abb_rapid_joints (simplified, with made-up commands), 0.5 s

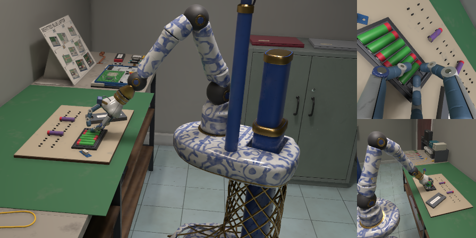R joints -59 18 -14 127 27 -7 64, 440 362 46, 55 41 -73, 69 -72 11, 22, tips 0 -20 146, 14 8 144, -18 11 147. Torso joints 503. Base. Camera -513 1597 712, 40 -84 -37, -89 -45 5
MoveAbsJ [-59.2,18.2,-13.7,126.6,26.7,-7.4,63.7], v10, fine, tool0;
g_MoveTo 22.4;
Set_thumb [0.0,-19.9,145.5];
Set_index [14.0,8.1,144.2];
Set_middle [-18.4,11.3,146.9];
Set_torso [502.8];
Set_base [0.0,0.0,0.0];

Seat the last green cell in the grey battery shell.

MoveAbsJ [-68.7,18.3,-22.5,124.3,31.8,-3.9,61.1], v80, fine, tool0;
g_MoveTo 25.9;
Set_thumb [0.0,-21.4,147.4];
Set_index [17.0,10.1,146.2];
Set_middle [-18.5,11.4,147.0];
Set_base [-0.1,0.1,0.0];
